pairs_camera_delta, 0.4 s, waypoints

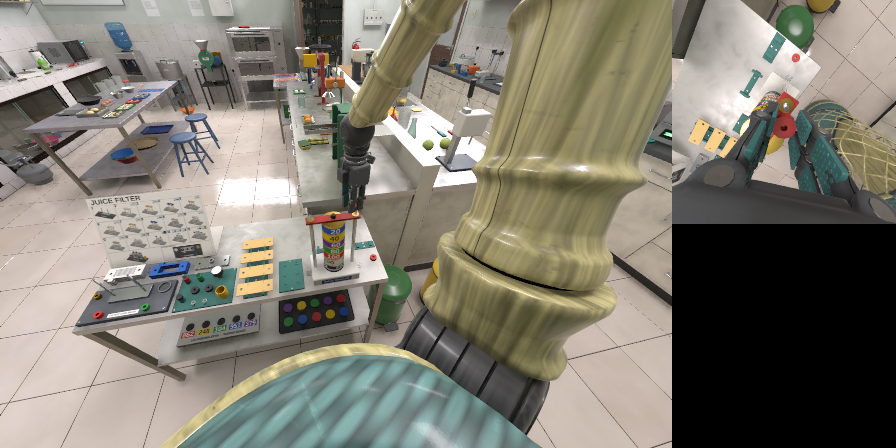R 53 -66 712, 0 73 69, 49 60 -64, 25. Base. Head -41 44. Camera 803, 0 -72 -69

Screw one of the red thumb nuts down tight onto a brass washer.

position x=+9 y=-1 z=+5 grip=-25 | base forward=+0 left=+0 turn_left=+0.0
